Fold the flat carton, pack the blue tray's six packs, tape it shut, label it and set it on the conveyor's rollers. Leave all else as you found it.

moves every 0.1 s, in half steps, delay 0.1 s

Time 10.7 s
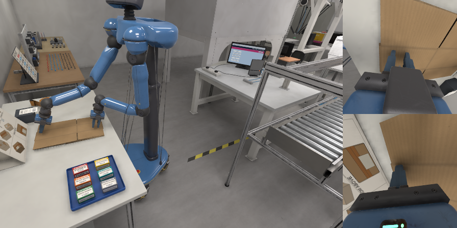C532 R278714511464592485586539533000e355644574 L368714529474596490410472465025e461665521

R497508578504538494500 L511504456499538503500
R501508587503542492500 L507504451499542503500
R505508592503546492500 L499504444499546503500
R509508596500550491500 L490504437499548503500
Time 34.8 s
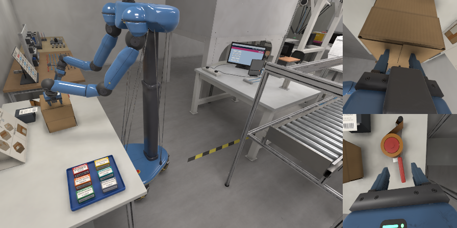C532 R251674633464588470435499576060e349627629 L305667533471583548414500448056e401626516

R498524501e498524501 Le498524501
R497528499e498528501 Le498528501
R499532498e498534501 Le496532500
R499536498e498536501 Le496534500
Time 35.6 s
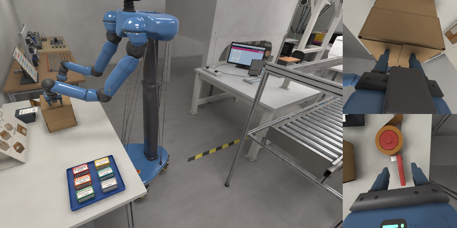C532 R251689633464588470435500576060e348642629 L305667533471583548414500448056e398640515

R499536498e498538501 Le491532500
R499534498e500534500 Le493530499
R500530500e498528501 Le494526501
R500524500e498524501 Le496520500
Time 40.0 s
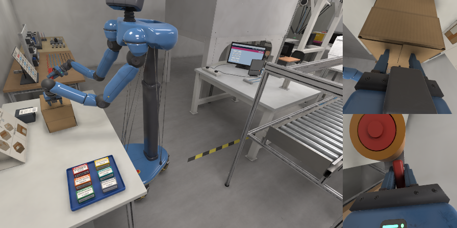C532 R237660633431545444500422437026e349652635 L305667533471583548414500448056e396648515

R544444415522458536500
R549458413520462531500
R546470421517470525500
R529484450508482514500
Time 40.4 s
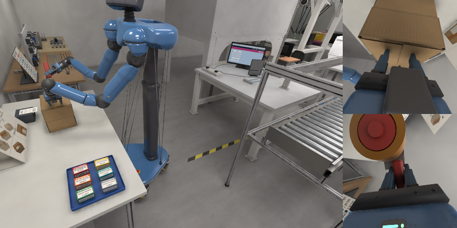C532 R247648613439539431541442430026e353655629 L305667533471583548414500448056e396648515

hold
R500500500
hold
R501498497
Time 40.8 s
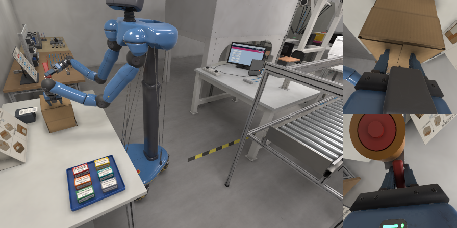C532 R248648611440539430544443431026e354656629 L305667533471583548414500448056e396648515

R509496485498500501500
R517496473
R520498472498502501500
R516496476
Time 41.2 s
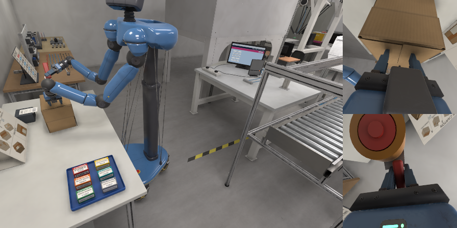C532 R251648606439538430544443431026e357658627 L305667533471583548414500448056e396648515

R509494485
R506486489
R509462485500498500500
R515434474509498505500
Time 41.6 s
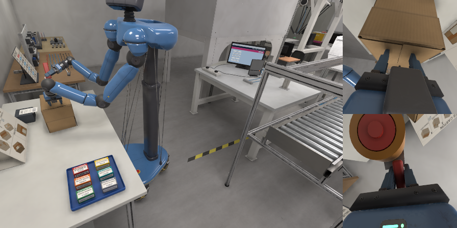C532 R252646605438539432545446429026e357658626 L305667533471583548414500448056e396648515

R522418464516500513500
R524414459522500515500
R527422458524500516500
R528434455522500516500
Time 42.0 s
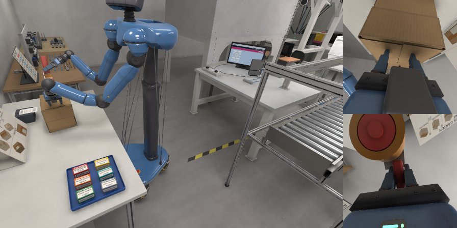C532 R257629598434544439550465421026e354656622 L305667533471583548414500448056e396648515

R527456456522498516500
R527478456520498515500
R526496460516500511500
R525502463512500508500 L500508500500500500460
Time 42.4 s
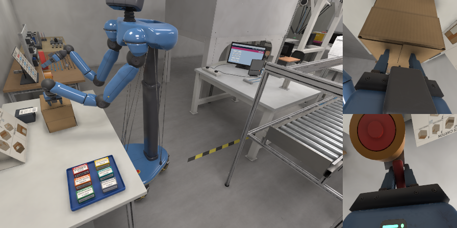C532 R263621588429545446553484417026e355657616 L305667533471583548414500448056e396648515

R533500451515500509500 L500508500500500500460
R543498433518500512500 L501506502498500501460
R552500414522498515500 L502496504497506512500
R559500405522498515500 L505482507492512527500
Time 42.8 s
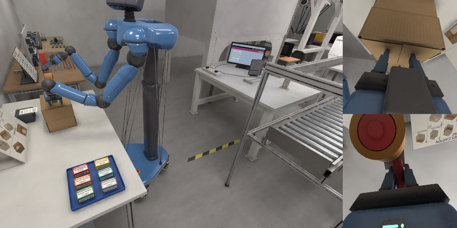C532 R271620576425546452553499415026e360660609 L305667533470583547414498449052e397649515

R561502404521500513500 L510472509485518546460
R559504409521500513500 L516474513481524561470
R559506411520498511500 L521482517479528572500
R559508411518498512500 L521490517477530578500
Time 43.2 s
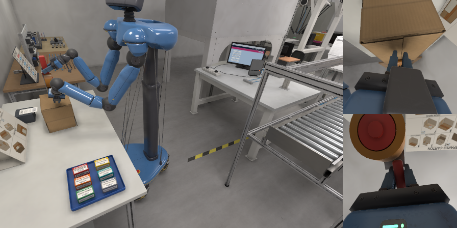C532 R285619553420545460552520417026e368661598 L309662536443569545418453468014e412658518

R558510412518498512500 L520496515477530578500
R555512411517498510500 L520500515476530576500
R555512411517500510500 L519506514477530573500
R554514413517500510500 L517512514480528570500
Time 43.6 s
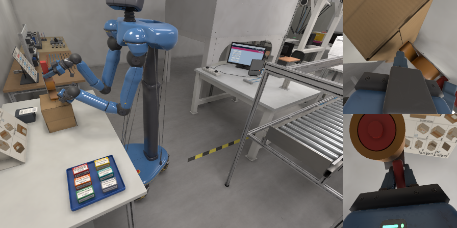C532 R296620537416543466550535421026e376661589 L313662539425542550447415493000e433665520

R554516413517498510500 L514522511482522560500
R556518412516498511500 L512528508486518548500
R555518415515498509500 L506526504492510527500
R552518419512498508500 L503522501498504510500
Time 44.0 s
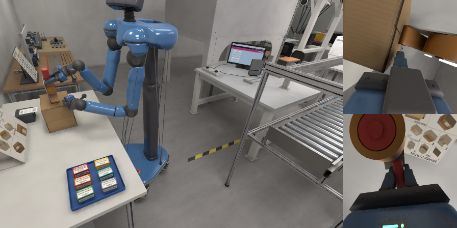C532 R308623518412539472546551428026e382659581 L316666541421517559485401509000e440667521

R548516425509500507500 L500512500
R544514431509500505500
R534510442505498502500 L500512500499500498500
R524508455503498501500
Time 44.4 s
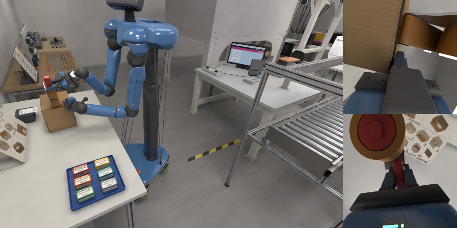C532 R319625501410536476543561433026e386657574 L316667541421514559489401509000e441667521

R510510478
R497508499
R491510510
R490510513
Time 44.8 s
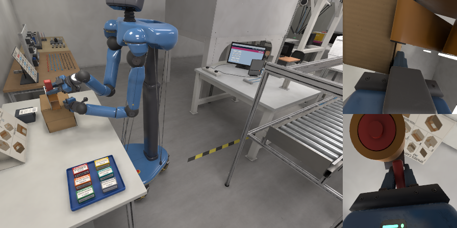C532 R320628499410537475544560433026e387657574 L316667541421514560489401509000e441667521

R491514510
R492518508
R493520505
R495522504
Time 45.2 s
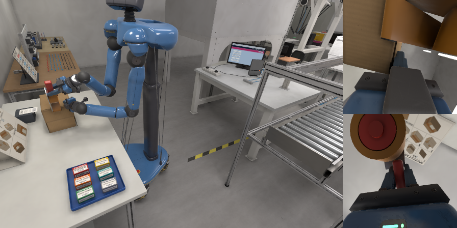C532 R320631500411537474544558432026e387658577 L316667541421514560489401509000e441667521

R496524502509502505500
R498524501511502506500
R498522501512502508500
R494524502
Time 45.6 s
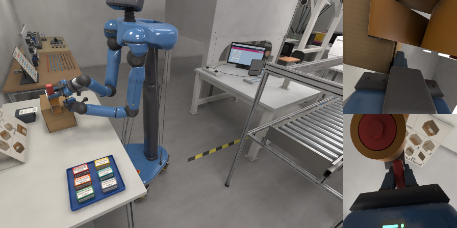C532 R320635499410537475544561433026e388659578 L316667541421514560489401509000e441667521

R492522506508502503500
hold
R488518507503502501500
hold
hold
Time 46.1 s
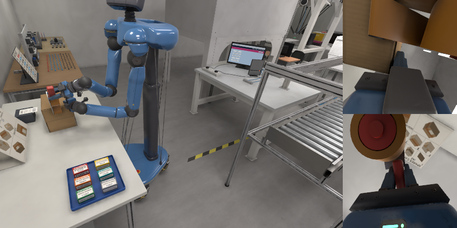C532 R321636499410535476542563435026e388659578 L316667541421514560489401509000e441667521

R492498506499504498500
R494478502496504495500
R498450496493504494500
R498426496489500494500
R476408535483500490500
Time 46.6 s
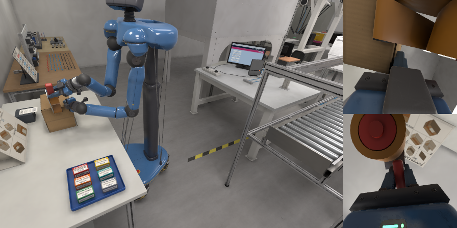C532 R320629499411538476543558431026e386656572 L316667541421514560489401509000e441667521

R445402583476500484500
R417428625472500482500
R401462648472502482500
R402484650473502483500 L498512501
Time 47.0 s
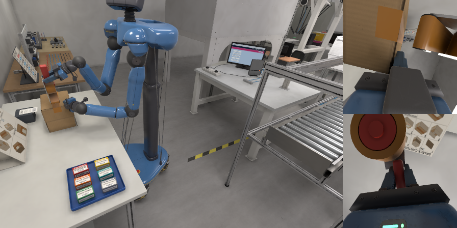C532 R305611523417544466550534421026e373655576 L316667541421514560489401509000e441667521

R408490640475502487500
R414494633477502486500
R414498629478502485500
R414500629478502485500
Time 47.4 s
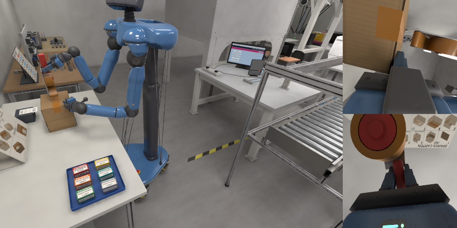C532 R289610550421545458553514416026e359657594 L316667541421514560489401509000e441667521

R413504632478502485500 L498508501498500494500
R410508639476502484500 L494496502500496489500
R404512646472502482500 L489482505504494483540
R404518646470506480500 L479472511510488472540
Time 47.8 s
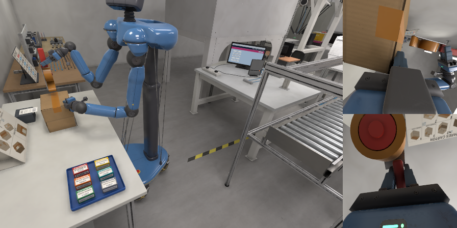C532 R267612583428546448552487416026e349654615 L315666541421519558482402508000e439667521

R407528643469514479500 L471472519514482457540
R410540635468520477500 L465476524518478446540
R417554625466528473500 L458486525520474437540
R425568613465536469500 L455494526523470429540
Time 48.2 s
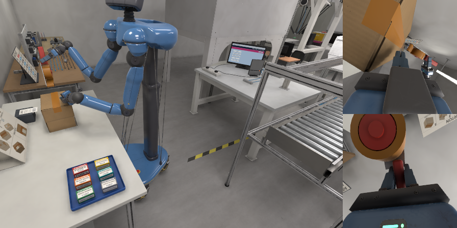C532 R249619611429545446539461417026e345650630 L308661546423539551451413493016e426664521

R438578597466542467500 L451498528526468423532
R452586580467546464500 L451500528525468422500
R468588566467548464500 L451506528524468424500
R479588557468546466500 L456514528523470429500
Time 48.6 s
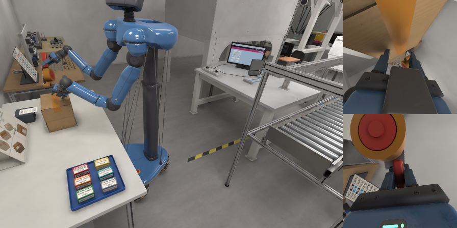C532 R236637632425550456501434424026e345649634 L297661552444570544417456465056e400651525

R488588549468546466500 L463522525520474437500
R497588543467546464500 L471526519516480452500
R504588533467546464500 L484526509509488474500
R511584526470546465500 L501520497503496492500
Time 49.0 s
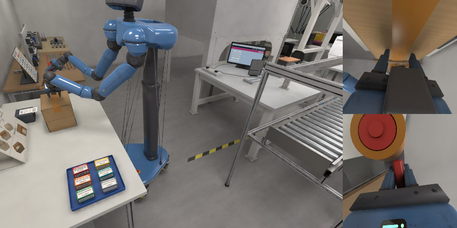C532 R234659644427561470455423454026e347651634 L289667558470583547415500447056e384638526

R516580517468546466500 L521510482
R519578509468546466500 L536510467
R522574499467546464500 L544510457
R522566490467546464500 L549510448
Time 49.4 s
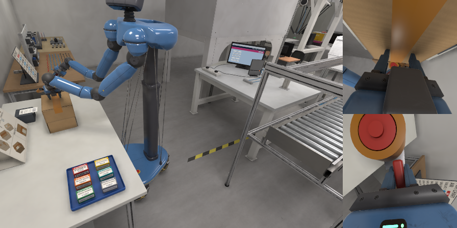C532 R238677647435573479426433494026e349652632 L295667552470582548416500446056e389642523

R525560483466546467500 L556510443499502498500
R525554476466546467500 L562510438
R523548468466546467500 L566510436497502499500
R519538459466546467500 L566510436
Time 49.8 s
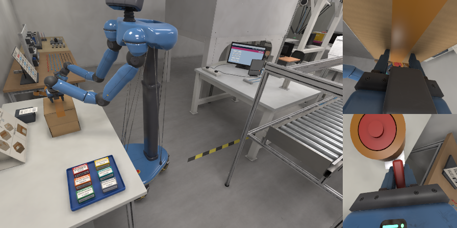C532 R242689643446582481418453531026e349653630 L305667541470582548415500447056e398650518

R516532452466546467500 L564510437499502498500
R512530447466544467500 L562510438
R506538449468540471500 L558510442
R502550454472534475500 L554510448497502499500
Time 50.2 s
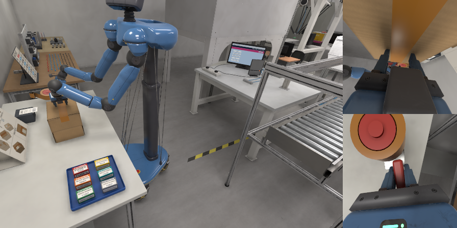C532 R245698632460588476427485567026e345650627 L318667528470582548415500447056e407655513

R501562473483520486500 L548510455
R502564490 L540504463499502498500
R502550499 L528486470
R500532500496498502534 L523468468499500503526
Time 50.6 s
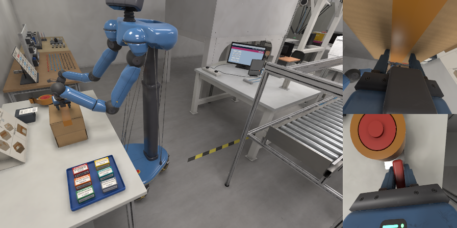C532 R245713627466590472435499576026e342649627 L327666518471583548414500448056e411657510

R500514500 L538468442500496509500
R503502501498500501500 L550484424499492513500
L535496450500494511500
L513500484
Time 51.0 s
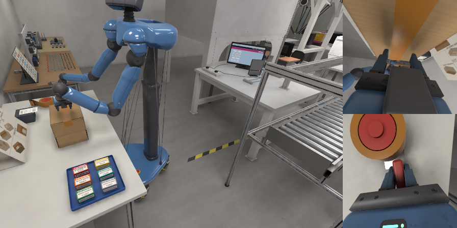C532 R244715627465589470435500576040e342648627 L334662506463580547417494445076e417659507

hold
hold
hold
hold
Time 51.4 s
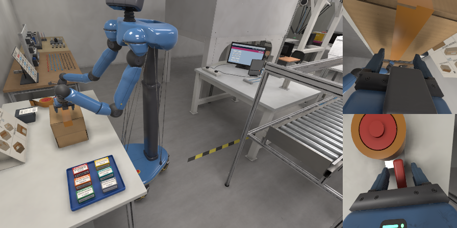C532 R244715627465589470435500576060e342648627 L334662506463580547417494445082e417659507

L502498499
hold
hold
hold
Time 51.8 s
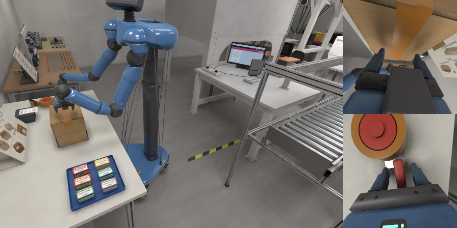C532 R245714627465589470435500576060e342648627 L335662506463580547417494445082e417659507

hold
hold
R503498501
hold
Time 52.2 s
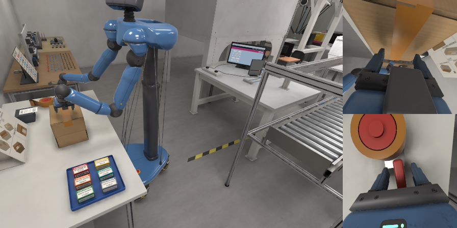C532 R245715627465589470435500576060e342648627 L334662506463580547417494445082e417659507

hold
R504492500500500500522 L504500494
R522454501498496501500 L525498458499496507500
R541418495492488501500 L551496421500492515500
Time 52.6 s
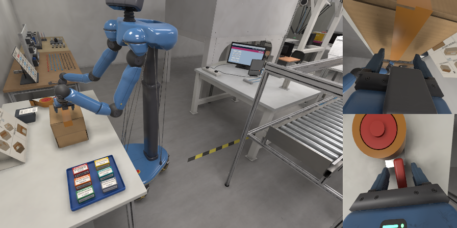C532 R248708627466588468433501574060e345650627 L338662500459579546418490443082e419660506

R554420455481476502500 L563500405510494518500
R559440411473462503500 L561508406522498516500
R561454389469456505500 L554518413533502516500
R561460384467454504500 L542530425538506518500
